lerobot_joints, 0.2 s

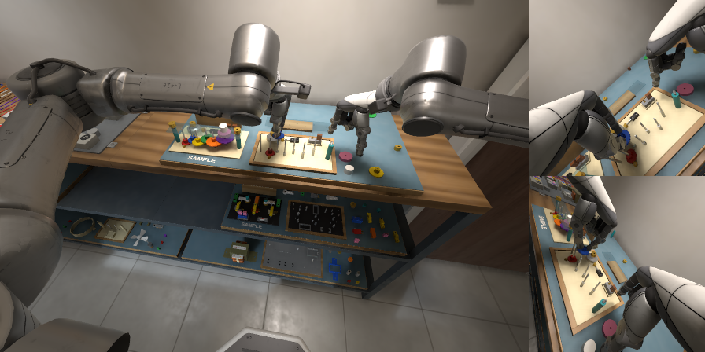R joints 75 63 -64 127 66 -66 51, 604 -115 953, 0 0 -100, 82 57 0, 60, tips 10 -2 134, 16 101 137, 7 47 80, -11 44 71. L joints 80 49 -65 126 56 -88 82, 604 52 965, 0 0 -100, -98 18 0, 0, tips 17 -38 134, 18 -61 135, 7 -49 68, -12 -47 60. Torso joints 598. Base. Camera 134 12 1296, 67 11 -74, 16 -99 0
{"right_j1.pos": 75.0, "right_j2.pos": 63.3, "right_j3.pos": -64.0, "right_j4.pos": 127.1, "right_j5.pos": 66.2, "right_j6.pos": -65.7, "right_j7.pos": 50.6, "right_grip.pos": 58, "right_thumb_x.pos": 9.9, "right_thumb_y.pos": -2.5, "right_thumb_z.pos": 134.2, "right_index_x.pos": 16.0, "right_index_y.pos": 100.8, "right_index_z.pos": 137.3, "right_middle_x.pos": 7.0, "right_middle_y.pos": 47.2, "right_middle_z.pos": 79.7, "right_ring_x.pos": -10.6, "right_ring_y.pos": 43.6, "right_ring_z.pos": 71.5, "left_j1.pos": 79.8, "left_j2.pos": 49.3, "left_j3.pos": -65.5, "left_j4.pos": 126.3, "left_j5.pos": 56.4, "left_j6.pos": -88.2, "left_j7.pos": 82.3, "left_grip.pos": 0, "left_thumb_x.pos": 16.6, "left_thumb_y.pos": -38.4, "left_thumb_z.pos": 133.8, "left_index_x.pos": 17.6, "left_index_y.pos": -60.5, "left_index_z.pos": 135.4, "left_middle_x.pos": 7.3, "left_middle_y.pos": -48.9, "left_middle_z.pos": 67.8, "left_ring_x.pos": -11.5, "left_ring_y.pos": -46.8, "left_ring_z.pos": 60.1, "t1.pos": 598.5, "forward.pos": 0.0, "left.pos": 0.0, "turn_left.pos": 0.0}

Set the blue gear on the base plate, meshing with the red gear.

{"right_j1.pos": 74.5, "right_j2.pos": 64.3, "right_j3.pos": -63.8, "right_j4.pos": 127.4, "right_j5.pos": 66.5, "right_j6.pos": -65.3, "right_j7.pos": 50.0, "right_grip.pos": 49, "right_thumb_x.pos": 10.9, "right_thumb_y.pos": 6.5, "right_thumb_z.pos": 134.2, "right_index_x.pos": 16.0, "right_index_y.pos": 98.5, "right_index_z.pos": 135.2, "right_middle_x.pos": 7.0, "right_middle_y.pos": 47.2, "right_middle_z.pos": 79.7, "right_ring_x.pos": -10.6, "right_ring_y.pos": 43.6, "right_ring_z.pos": 71.6, "left_j1.pos": 79.5, "left_j2.pos": 49.2, "left_j3.pos": -65.7, "left_j4.pos": 126.1, "left_j5.pos": 56.0, "left_j6.pos": -87.9, "left_j7.pos": 82.2, "left_grip.pos": 0, "left_thumb_x.pos": 17.3, "left_thumb_y.pos": -49.6, "left_thumb_z.pos": 130.4, "left_index_x.pos": 19.4, "left_index_y.pos": -48.9, "left_index_z.pos": 131.3, "left_middle_x.pos": 7.3, "left_middle_y.pos": -48.3, "left_middle_z.pos": 68.0, "left_ring_x.pos": -11.1, "left_ring_y.pos": -46.2, "left_ring_z.pos": 60.2, "t1.pos": 598.5, "forward.pos": 0.1, "left.pos": -0.1, "turn_left.pos": 0.0}
